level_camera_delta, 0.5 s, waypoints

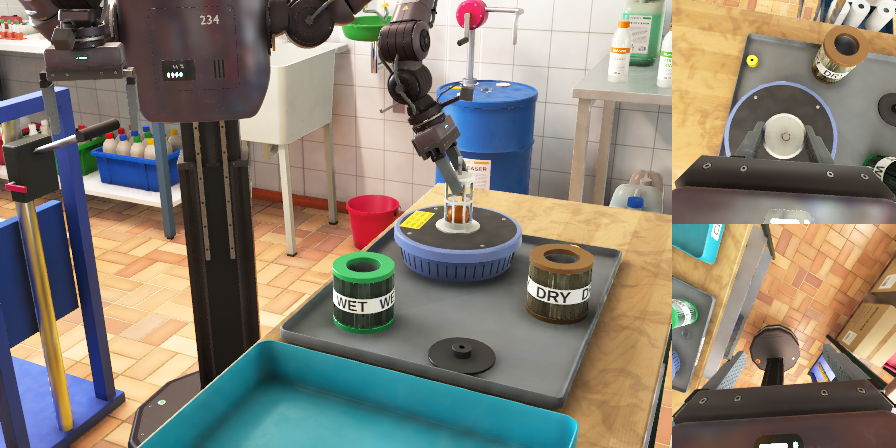R -383 309 1185, 0 100 0, -100 0 -9, 110. L 224 489 1389, 45 87 -19, -39 0 -92, 54. Base. Camera 660, -1 38 93, 100 2 0

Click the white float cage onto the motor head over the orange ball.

R500500499500500500500 L501517501500500500492 B500500500
